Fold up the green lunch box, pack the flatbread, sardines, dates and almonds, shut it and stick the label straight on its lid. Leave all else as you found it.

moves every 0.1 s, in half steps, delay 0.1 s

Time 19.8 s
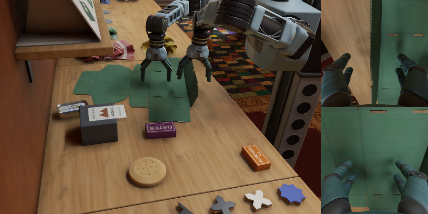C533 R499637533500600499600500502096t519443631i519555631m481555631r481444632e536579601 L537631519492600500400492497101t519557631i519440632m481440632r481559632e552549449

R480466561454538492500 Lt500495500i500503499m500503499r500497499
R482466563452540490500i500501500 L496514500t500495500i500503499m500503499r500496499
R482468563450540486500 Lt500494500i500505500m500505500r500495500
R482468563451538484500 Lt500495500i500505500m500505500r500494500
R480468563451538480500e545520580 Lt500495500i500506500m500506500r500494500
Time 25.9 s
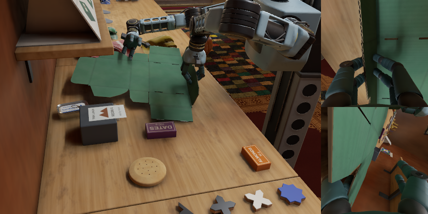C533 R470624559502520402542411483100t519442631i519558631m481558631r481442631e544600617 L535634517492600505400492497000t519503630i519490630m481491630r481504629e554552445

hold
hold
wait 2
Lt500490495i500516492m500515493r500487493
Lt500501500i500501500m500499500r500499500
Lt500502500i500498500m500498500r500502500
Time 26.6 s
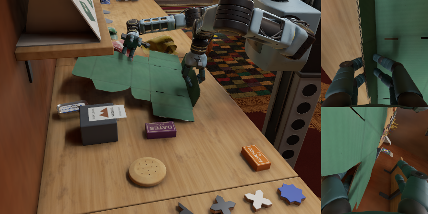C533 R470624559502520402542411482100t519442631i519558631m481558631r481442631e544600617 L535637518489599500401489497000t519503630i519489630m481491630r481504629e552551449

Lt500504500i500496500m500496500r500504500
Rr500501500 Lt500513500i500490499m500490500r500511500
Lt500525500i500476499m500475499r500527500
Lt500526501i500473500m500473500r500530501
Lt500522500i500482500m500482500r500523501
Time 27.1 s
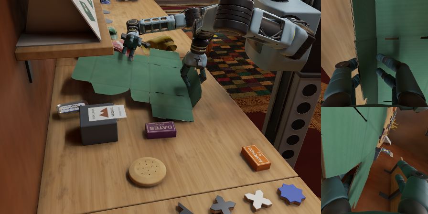C533 R470624559502520402542411482100t519442631i519558631m481558631r481442631e544600617 L535637518490599500401490498022t519516631i519478631m481480631r481515630e552551449

Lt500512500i500493500
hold
hold
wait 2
Rr500499500
L510478502
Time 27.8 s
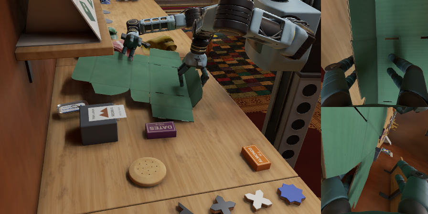C533 R470624559502520402542411482100t519442631i519558631m481558631r481442631e544600617 L535637518490599500401490498060t519538631i519462631m481462631r481538631e552551449

L528438507500498500500
L530416513502484502500e524454497
L513422520506462502500e520456507
L489446528510440502500
Rr500501500 L469472531514428502500
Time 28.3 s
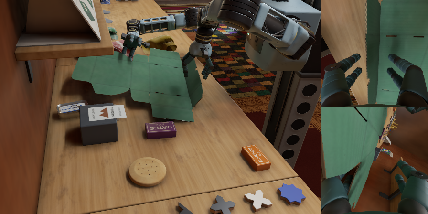C533 R470624559502520402542411482100t519442631i519558631m481558631r481441631e544600617 L539625520488599500401488489060t519538631i519462631m481462631r481538631e555545448

L459488531514424504500
L455496530516424505500
L455498528516422505500
L455500528518422505500
L455508528518424505500
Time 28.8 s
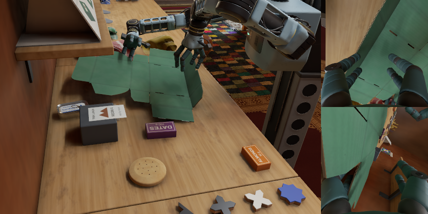C533 R470624559502520402542411482100t519442631i519558631m481558631r481442631e544600617 L530621526485599503423490437060t519538631i519462631m481462631r481538631e554543454

L455518528520424507500
L461538525520436509500
L473562517517456515500e487508526
L486580507513476518500e487512524
L498590502511490518500e480534511
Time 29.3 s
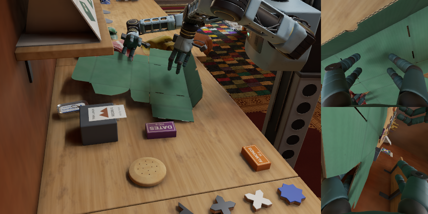C533 R470624559502520402542411482100t519442631i519558631m481558631r481442631e544600617 L521627532478597507464498407060t519538631i519462631m481462631r481538631e551544460

L504582498507498516500e472566491
L504560498e475570481
L504540498e483558481
L504528498e488544488
L504524498502500500500
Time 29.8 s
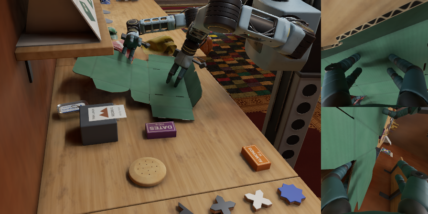C533 R470624559502520402542411482100t519442631i519558631m481558631r481441631e544600616 L520641533468594510468499405061t518538631i519462631m481462631r481538631e546554460

R500500498 L502522498
hold
Rr500503501
Lt502499501i500500501
Rt500501501r500504501 Lt502498501
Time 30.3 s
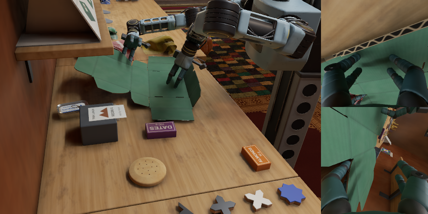C533 R470624559502520402542411483100t519441631i519558631m481558631r481440630e544600616 L520641533468594510469499405061t518539630i519462630m481462631r481538631e546557459

R500496498502498502500
R504480494504494508500 Lt502498501
R510460490505488518500r500504502 L504518498e496520494
R522444489505486526500r500505502 L510520502504502504500t502497502i500500502e493564472
R538438493505486530500 L508520498506502510500e494614454
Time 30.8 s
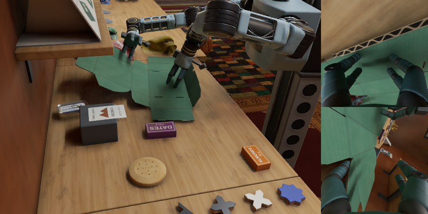C533 R471622559504522402545413482101t519440631i519558631m481558631r481441631e544599617 L520641533468594510468499405061t518540631i519463631m481462631r481538631e546557459

R554442496505488532500t500503500 L506520494509500514500i500498501e502620448
R568450500505488534500t500504501e545500582 L504520492509498516500t501495500i500503500m500505500r500494500e508600456
R578462503503488536500e551502580 L504522494511498516500t501490499i500513498m500515499r500485499e511584464
R582470505503486538500t499506501 L504520494509498516500t501484497i500524495m500524495r500476495e513578468
R586484505503486538500t499507501r500499499 L504520496509500516500i500522496m500519496r500482496e515572475
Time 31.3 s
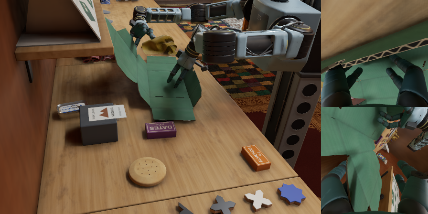C533 R482610559506527404566427484103t519439630i519558631m481558631r481445632e552598633 L520641533459590513468499405062t518541631i519463631m481466631r481533631e545575451

R586492507503486538500t499508502r500498499 L504518496507500516500t501488499i500513498m500505499r500495499e515564481
R586500507501486538500r500497499 L502516498506500512500t500497501i500500501m500493502r500507502e510542488
R586508509501486536500 Lt500501501i500492502m500488503r500512503e508530490
R584516509499486534500 Lt500502501i500490502m500489502r500511502
R582524511499486534500t501505501 L500516500t501504501i500489502m500491501r500509501
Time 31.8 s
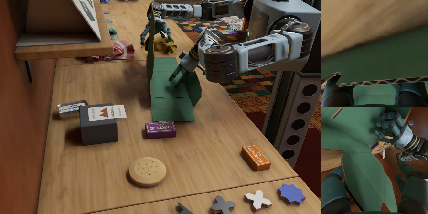C533 R500608560506531405586450489099t518443631i519558631m481558631r481443631e565598646 L521641532450585516469499405037t518531630i519478628m481476630r481524630e548585448

R580532511497488534500t501504501 Li500488503m500493501r500507501
R574536509497488532500 Lt501505501i500487502m500495500r500505500
R552526506 Lm500496500r500504500
R526516503500494510500t500502500 Li500487502m500497500r500503500
Rt500501500 Lt501505501
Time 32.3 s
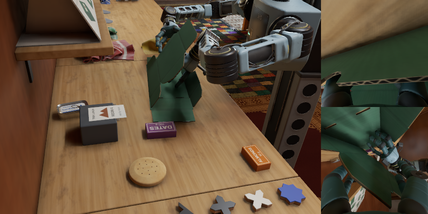C533 R516614562506531405596472497097t519444632i519558631m481558631r481442631e578597654 L521641532450585516469500405041t518532630i519475629m481466631r481534631e548586448

Lm500498500r500502500
Rt501500500
hold
R476492499500504488500i500488500m500488500r500511500 Li500490502
R434470500501510470500t500499500
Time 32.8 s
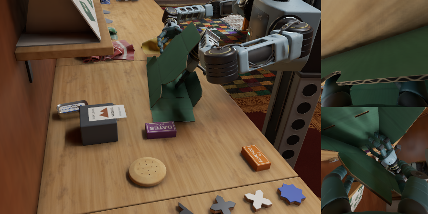C533 R517614563507531405596473498098t519444631i519558631m481557631r481443631e578597654 L521641532450585516469500405043t518532630i519473629m481464631r481536631e548586448

R392460496502516452500i500488500m500488500r500511500e416506449
R366464489502518440500t500501500i500500501m500501500r500499500e398502430 Lm500499500
R362482485500520438500t500507501i500494501m500494501r500506501e395498418
R369500483498520440500t500516501i500482500m500482500r500518500e403496411
R386516486498518446500t500524501i500467497m500468497r500532497 L500508498i500490502r500501500
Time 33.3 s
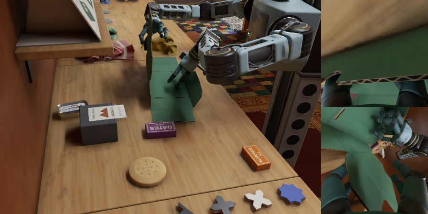C533 R493608561508529404579440489083t519446632i519546632m481546632r481453632e562599643 L521641532450585516469500405043t518532630i519473629m481463631r481536631e548586447

R406526489498514456500t500521500i500471496m500471496r500529496 L500494498e504510498
R426530491499512466500t500521496i500471490m500471490r500529490 L500462498498500494500e500500502
R444530494499510474500t500493499i500520501m500520501r500481501 L502422500495496480500
R458528497499508482500t500487499 L508398498487502468500t500502500i500496500m500499500r500501500
R468528497498506486500t500485500i500528504m500529504 L514400496479514461500
